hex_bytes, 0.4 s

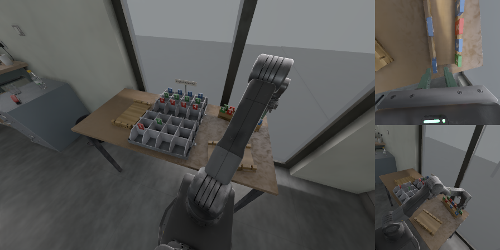R 503 562 630, 0 100 0, 51 0 86, 32. Base. Head 19 46. Camera 691, 0 72 69, 100 0 0

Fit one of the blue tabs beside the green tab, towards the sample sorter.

81C7FE802800800800B6A800800800800800
